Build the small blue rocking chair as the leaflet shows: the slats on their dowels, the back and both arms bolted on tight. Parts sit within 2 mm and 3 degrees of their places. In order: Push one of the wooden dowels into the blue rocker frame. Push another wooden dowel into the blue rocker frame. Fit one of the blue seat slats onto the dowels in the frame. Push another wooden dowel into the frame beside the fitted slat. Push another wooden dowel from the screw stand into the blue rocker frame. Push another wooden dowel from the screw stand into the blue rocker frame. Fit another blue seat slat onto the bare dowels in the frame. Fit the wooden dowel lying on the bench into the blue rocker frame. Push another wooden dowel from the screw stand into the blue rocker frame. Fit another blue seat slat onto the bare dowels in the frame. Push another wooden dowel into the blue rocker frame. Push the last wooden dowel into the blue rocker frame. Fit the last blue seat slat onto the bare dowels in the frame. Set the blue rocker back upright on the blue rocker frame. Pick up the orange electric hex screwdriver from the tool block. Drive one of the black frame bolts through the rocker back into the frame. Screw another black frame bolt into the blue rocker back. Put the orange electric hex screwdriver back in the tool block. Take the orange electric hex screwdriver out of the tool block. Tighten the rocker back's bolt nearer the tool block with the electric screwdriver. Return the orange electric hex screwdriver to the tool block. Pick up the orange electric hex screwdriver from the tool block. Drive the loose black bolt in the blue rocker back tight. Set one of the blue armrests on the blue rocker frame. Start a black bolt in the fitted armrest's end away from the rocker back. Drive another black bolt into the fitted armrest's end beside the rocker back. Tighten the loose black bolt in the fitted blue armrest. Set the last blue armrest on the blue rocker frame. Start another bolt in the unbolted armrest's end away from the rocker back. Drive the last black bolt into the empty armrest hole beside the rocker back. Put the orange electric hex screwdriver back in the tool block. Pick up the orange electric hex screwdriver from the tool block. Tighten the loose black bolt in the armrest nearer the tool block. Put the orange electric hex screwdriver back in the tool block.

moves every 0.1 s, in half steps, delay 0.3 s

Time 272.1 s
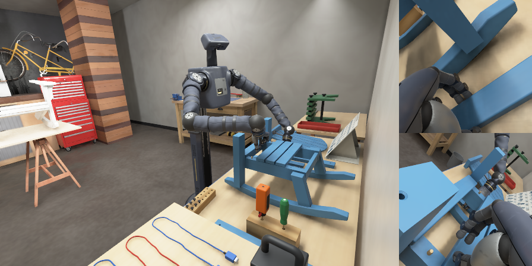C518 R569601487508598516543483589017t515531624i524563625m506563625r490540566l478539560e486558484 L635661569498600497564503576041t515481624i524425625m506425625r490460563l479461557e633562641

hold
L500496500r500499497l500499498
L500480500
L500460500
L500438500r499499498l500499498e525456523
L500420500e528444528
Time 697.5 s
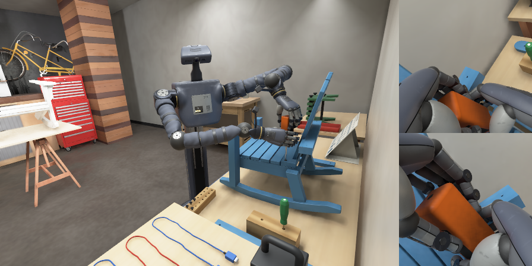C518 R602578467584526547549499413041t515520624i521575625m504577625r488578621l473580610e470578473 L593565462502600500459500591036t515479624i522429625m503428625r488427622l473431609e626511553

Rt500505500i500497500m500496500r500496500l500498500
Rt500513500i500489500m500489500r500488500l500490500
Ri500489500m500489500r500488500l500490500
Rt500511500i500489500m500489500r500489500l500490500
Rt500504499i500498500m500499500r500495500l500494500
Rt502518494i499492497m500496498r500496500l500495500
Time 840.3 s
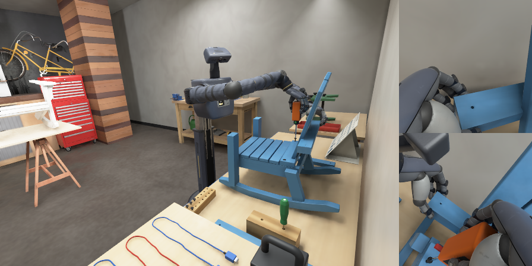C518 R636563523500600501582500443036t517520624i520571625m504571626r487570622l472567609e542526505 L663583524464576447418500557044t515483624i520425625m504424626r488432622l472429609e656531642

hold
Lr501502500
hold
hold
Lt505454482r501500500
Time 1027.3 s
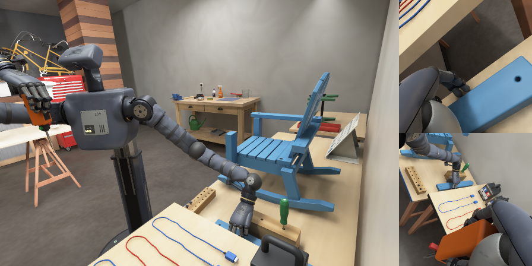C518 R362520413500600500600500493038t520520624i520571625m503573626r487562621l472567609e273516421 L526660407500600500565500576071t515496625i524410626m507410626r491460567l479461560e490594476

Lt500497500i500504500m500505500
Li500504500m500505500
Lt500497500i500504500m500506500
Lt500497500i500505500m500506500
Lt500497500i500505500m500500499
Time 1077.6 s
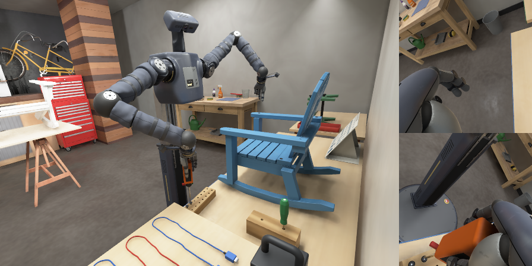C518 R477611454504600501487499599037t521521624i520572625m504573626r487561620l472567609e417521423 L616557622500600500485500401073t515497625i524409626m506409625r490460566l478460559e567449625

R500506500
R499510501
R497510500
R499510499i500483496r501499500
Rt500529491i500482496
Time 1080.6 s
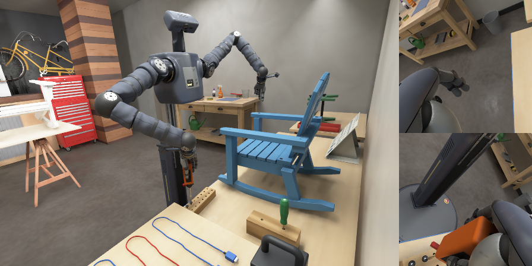C518 R477612454504600501487499599036t521521624i519572625m503572626r488562621l472567609e417522423 L616557623500600500485500401073t515497625i524409626m506409625r490460566l478460559e567449625

R500482500
R500478500
hold
hold
hold
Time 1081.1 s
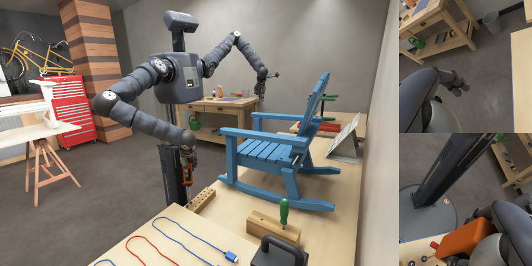C518 R477609454503600501487499599036t521521624i519572625m503572626r487562621l472567609e416520422 L616557622500600500485500401073t515497625i524409626m506409625r490460566l478460559e567449625

Rt497528491i501482495m501488496
R500498500
hold
R500500500
R500506500
R501508501t499529491r500500499
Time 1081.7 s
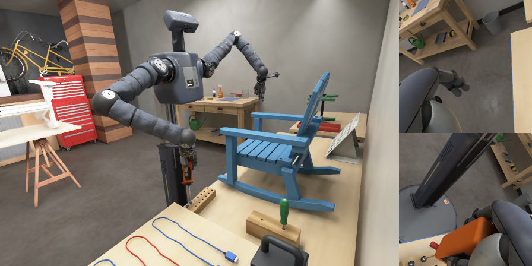C518 R477609454503600501487499599037t519521624i520572625m503573626r487562621l472567609e416520422 L616557622500600500485500401073t515497625i524409626m506409625r490460566l478460559e567448625

R500506500
R500504500
Rt500530491r501497499
R499498501
hold
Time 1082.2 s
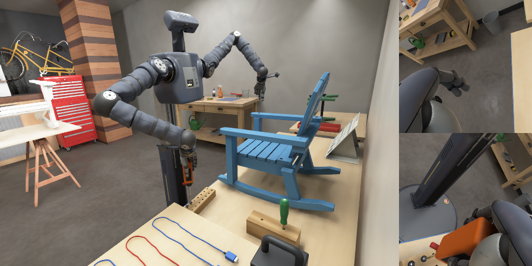C518 R477611454503600501487499599037t519521624i520572625m503573626r487562620l472567609e416521423 L616557622500600500485500401073t515497625i524409626m506409625r490460566l478460559e567449625

hold
R499500499t500529491r500499500
R497502500
R499502501
R500504503r500501500
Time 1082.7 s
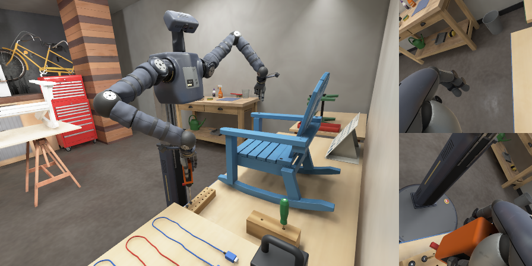C518 R477611454504600501487499599037t520521624i520572625m503572626r488561620l472567609e416521423 L616557622500600500485500401073t515497625i524409626m506409625r490460566l478460559e567449625

R500506500
R500508500
R500508500r500499500
R499508499
Rt500531490i499482495
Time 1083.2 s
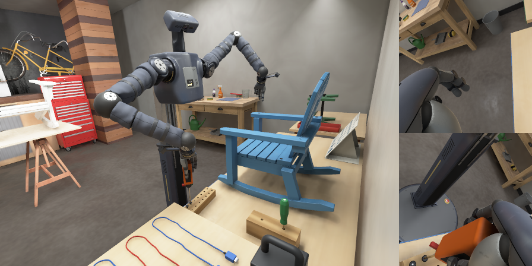C518 R477612454504600501487499599036t520521624i520572625m503572626r488562620l472567609e417522423 L616557622500600500485500401073t515497625i524409626m506409625r490460566l478460559e567448625

hold
R499508499i500481495r500501500
hold
hold
hold
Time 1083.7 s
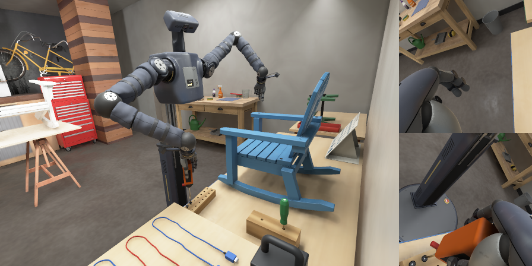C518 R477612454504600501487499599036t520521624i519572625m503572625r488561620l472567609e417522423 L616558623500600500485500401073t515497625i524409626m506409625r490460566l478460559e567449625

R500506497r500499500
R500506500
hold
R497506503r500501500
hold
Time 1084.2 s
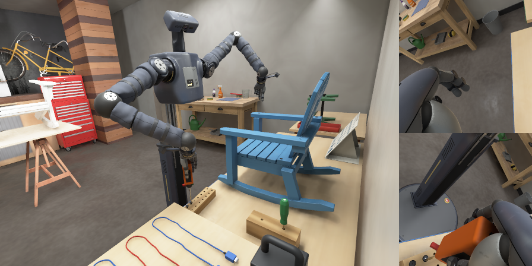C518 R477612454504600501488500599036t520521624i520572625m503572625r487561620l472567609e417522423 L616557623500600500485500401073t515497625i524409626m506409625r490460566l478460559e567449625

R496506501
R494506500r501499500
R496506496
R499506496
R501506496
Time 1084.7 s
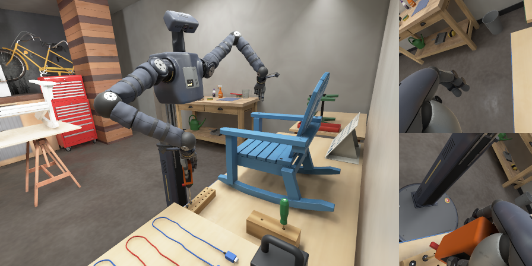C518 R476612454504600501487500599036t520521624i520572625m503572626r488561620l472567609e416522423 L616557623500600500485500401073t515497625i524409626m506409625r490460566l478460559e567449625

R503506497r500501500
R501502501
hold
Rt500530491r500499500
hold
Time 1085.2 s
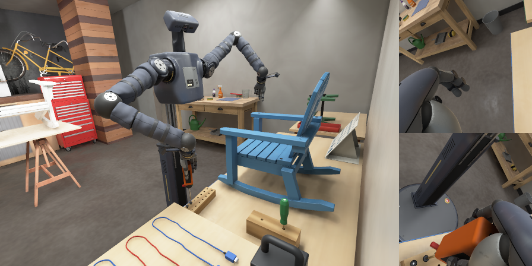C518 R477613454504600501487499599036t520521624i520572625m503572626r488561620l472567609e417522423 L616557622500600500485500401073t515497625i524409626m506409625r490460566l478460559e567449625

hold
R500502500i500482496r500501500
hold
hold
Rt499528492m501489497r500499500
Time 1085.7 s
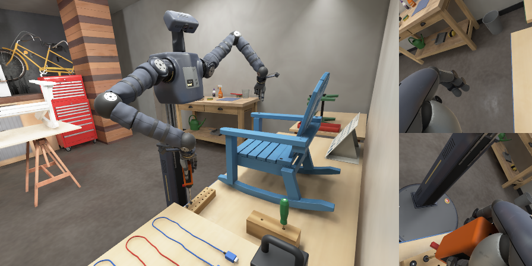C518 R477613454504600501487499599036t521521624i520572625m503572626r488561620l472567609e417522423 L616557622500600500485500401073t515497625i524409626m506409625r490460566l478460559e567448625

L499500496499502501500
L496502490496506504500
Rt499527493i500483496r500501500 L490502482493510510500e493506518
Ri500484496r500502501 L486502475490516513500e490512527
Rt500526493m500490497 L482502468486522517500e486514534
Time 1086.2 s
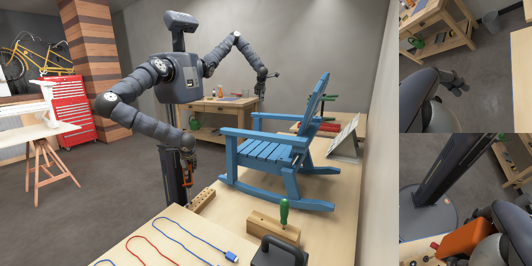C518 R477613454503600501487499599037t520521624i520572626m504572626r488561620l472567609e417522423 L615558621499600498483498402073t515497625i524409626m506409625r490460566l478460559e567449625

Rr500501500 L479502459483528520500e484518538
L477500449479536521500e483524542
L474496441476542521500e482530547
Rt500528492i500483496m501489497r500499500 L470492434473548521500e482536550
L469486427472556520500e483542548
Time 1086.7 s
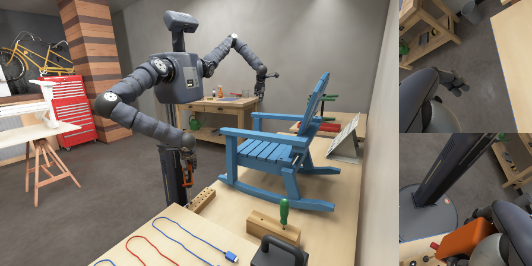C518 R477613454504600501487499599037t520521624i520572626m503572626r488562621l472567609e417522423 L610558612481597487463481409073t515497625i524409626m506409625r490460566l478460559e563453634

L467480422470564518500e485550547
L466472418469570514500e485558547
Rr500501500 L466464418467574510500e489562540
L465456419469578506500e493562533
L465450422469582500500e497564525
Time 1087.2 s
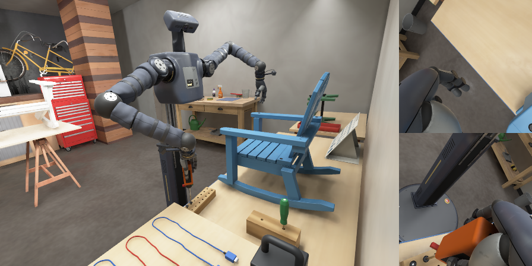C518 R477613454503600501487499599037t520521624i520572626m504572626r488561621l472567609e417522423 L600553592456588481429453448073t515497625i524409626m506409625r490460566l478460559e559465647

L465446425469586494500e501570521
Rt501527492m500490497r500499500 L465444431470586487500e506572514
L466442438470586482500e508568506
L467442445473584479500e513562499
L470442451476580473500e517558491
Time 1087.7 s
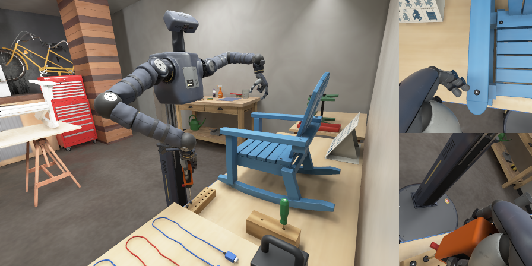C518 R477613454504600501487499599037t520521624i520572626m504572626r487562621l472567609e417522423 L591540572448585495416451524073t515497625i524409626m506409625r490460566l478460559e559482653

Rr500501500 L472446458479574470500e516554490
L473448462479568470500e518548487
L476452468482562470500e518542484
L480458472486554472500e521536482
L483464477489546475500e520528480
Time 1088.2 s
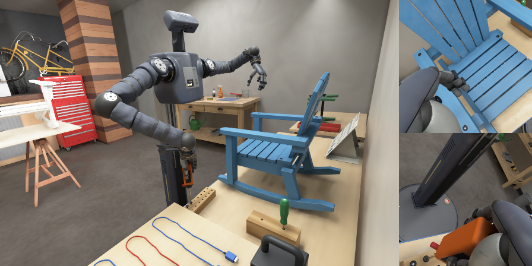C518 R477613454504600501487499599037t521521624i520572626m503572626r487562621l472567609e417522423 L583525560472596506448480583073t515497625i524409626m506409625r490460566l478460559e563497651

L484470482489538477500e513518484
L489476486491530480500
L492484492494522486500
L496490496497512494500
L499496499499504499500
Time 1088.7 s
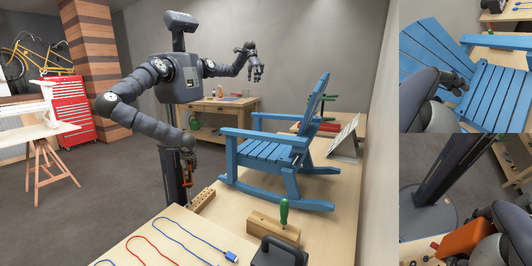C518 R477613454504600501487499599037t521521624i520572626m503572626r487562620l472567609e417522423 L580516555497600501482498598073t515497625i524409626m506409625r490460566l478460559e567504647

hold
hold
hold
hold
L500502497
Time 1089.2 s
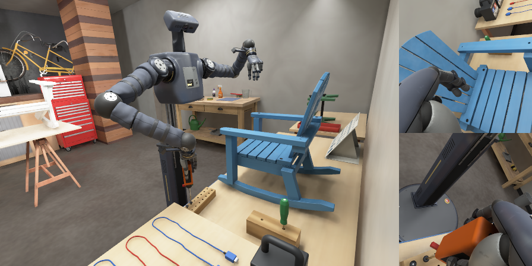C518 R477613454503600501487499599037t521521624i520572626m503572626r487562620l472567609e417522423 L580515554500600500488500599073t515497625i524409626m506409625r490460566l478460559e568505646

hold
hold
hold
hold
hold
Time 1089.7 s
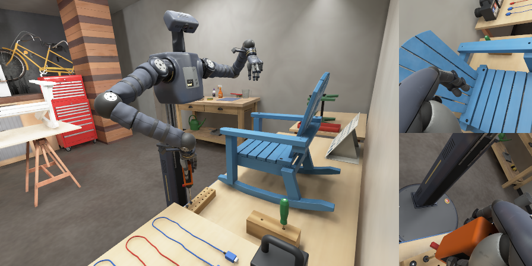C518 R477613454504600501487499599037t521521624i520572626m503572626r487562620l472567609e417522423 L580515554500600500488500599073t515497625i524409626m506409625r490460566l478460559e568505646

hold
R500498500
R500476500
R500452500
R500434500
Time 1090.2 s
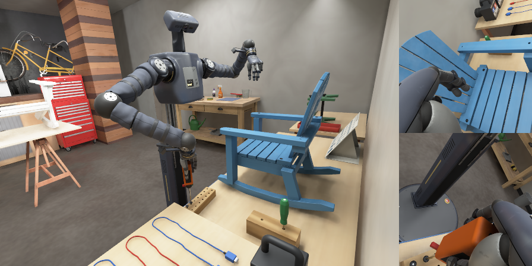C518 R477613454503600501487499599037t521521624i520572626m503572626r487562620l472567609e417522423 L580515554500600500488500599073t515497625i524409626m506409625r490460566l478460559e568505646

R501430504t499527492i499483495r501499500
R510424507500502500500
R518420513500504500500
R534414523500506500500r500501500
R547410532501506501500t499529491m501490497
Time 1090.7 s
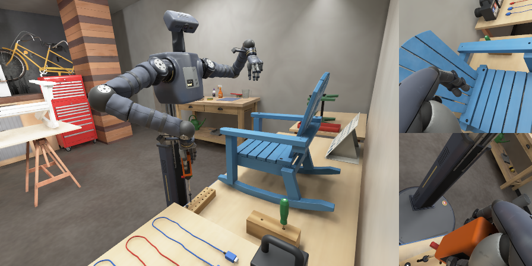C518 R477597455504600501488500599036t521521624i519572626m503572626r488562621l472567609e413515422 L579515554500600500488500599073t515497625i524409626m506409625r490460566l478460559e568505646

R552406538501506501500
R552406538500508500500i501482495r500499500 L501500501
R552408538500508500500e542506486
R552408538500508500500e554504483
R552406538500508500500t498529491r500501500e562504483
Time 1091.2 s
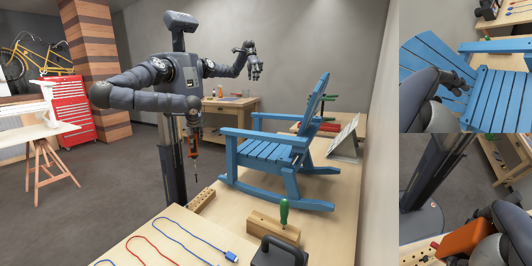C518 R489573463503600501494499600036t521521624i519572625m504572626r488562621l472567609e417513420 L580515554500600500488500599073t515497625i524409626m506409625r490460566l478460559e568505646

R552406538500508500500e569504484
R552408538500506500500e579502486
R552408538501508501500r500499500e583496487
R554406537503508500500
R552406535501508499500
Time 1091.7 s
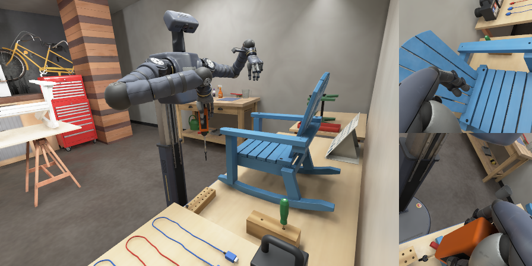C518 R503549473503600500500500600036t520521624i519572625m504572626r488562621l472567609e435515416 L580515554500600500488500599073t515497625i524409626m506409625r490460566l478460559e568505646

R551408537500508500500
R552408538500508500500t499528492r500501500
R558414541500508500500
R564424547500508500500e593452517
R571452551500508500500r501499500 Le500500500
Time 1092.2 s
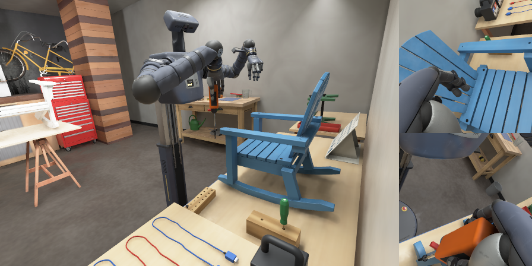C518 R517525482503600501508499600036t520521624i519572625m504572626r487562621l472567609e460509415 L580515554500600500488500599073t515497625i524409626m506409625r490460566l478460559e568505646

R572482552
R551514537501504499500
R524530516
R503526503t499527492i500483495r500501500
hold
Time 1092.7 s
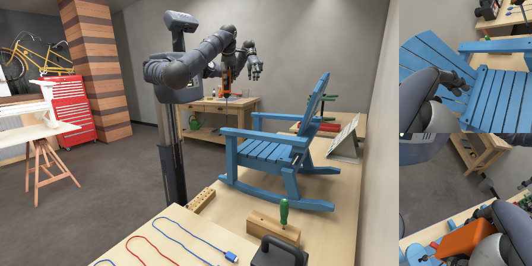C518 R534515494502600500513499599037t520521624i519572625m504572626r488562621l472567609e482502421 L580515554500600500488500599073t515497625i524409626m506409625r490460566l478460559e568505646

R496500499
Rt499528492r500499500
R501498501
hold
R497502497
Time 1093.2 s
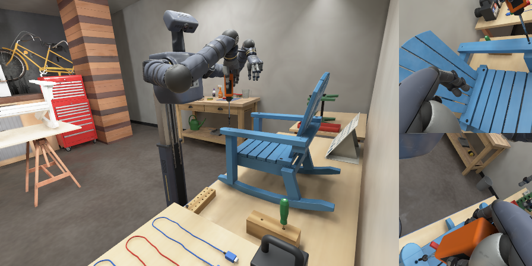C518 R534519495503600501514499599037t520521624i519572625m504572626r488562621l472567609e481504421 L579515554500600500488500599073t515497625i524409626m506409625r490460566l478460559e568505646

R493512496497500500500t499529491i501482495r500501500
R493514496496500499500
R496508499
R500502500
Rr500499500
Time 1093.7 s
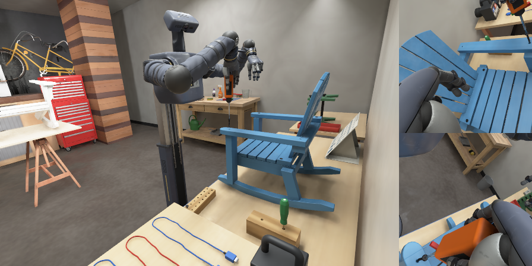C518 R534521494503600499514500599037t520521624i520572625m504572626r488562621l472567609e480505421 L580515554500600500488500599073t515497625i524409626m506409625r490460566l478460559e568505646

hold
hold
hold
Rr500501500
R499498501
R500500503
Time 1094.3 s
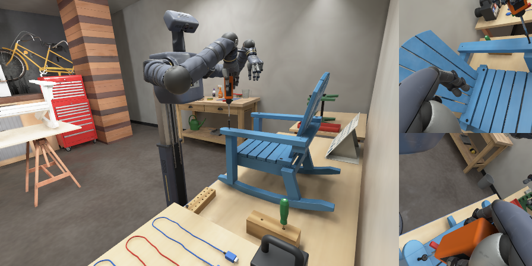C518 R534522494504600499514501599037t520521624i520572625m504572626r487562621l472567609e480505421 L580515554500600500488500599073t515497625i524409626m506409625r490460566l478460559e568505646

R501502504r501499500
R503504503
R501506501
R497508500
R497506500
hold
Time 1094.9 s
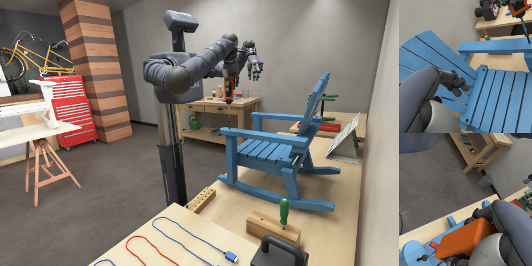C518 R534523494504600499514501599037t520521624i520572625m504572626r488562621l472567609e480506421 L580515554500600500488500599073t515497625i524409626m506409625r490460566l478460559e568505646

hold
Rt500528491r500501500
hold
hold
R499506499t500529491r500499499
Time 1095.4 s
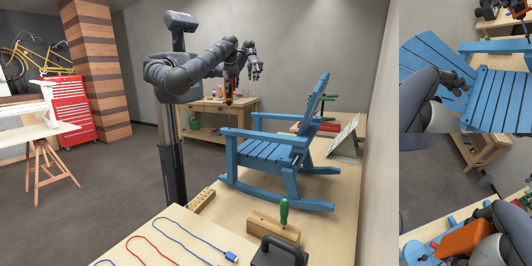C518 R534524495504600499514501599036t520521624i520572625m504572626r488563621l472567609e480507421 L580515554500600500488500599073t515497625i524409626m506409625r490460566l478460559e568505646

R499516499
R497520500
R497518500r500498500
R500518500
R500518500
R499514501r500501500
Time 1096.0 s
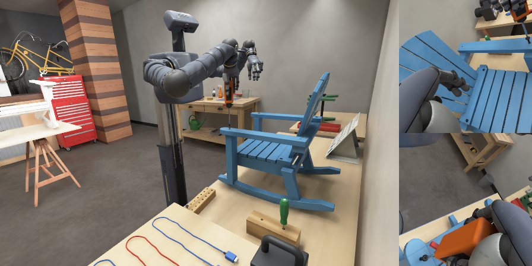C518 R534528494504600499514501599036t521521624i520572625m504572626r488562620l472567609e479509421 L580515554500600500488500599073t515497625i524409626m506409625r490460566l478460559e568505646

R497514500
hold
R503514497t500530490i500481495r500499500
R503516497t500531490m500489497
Ri500480495
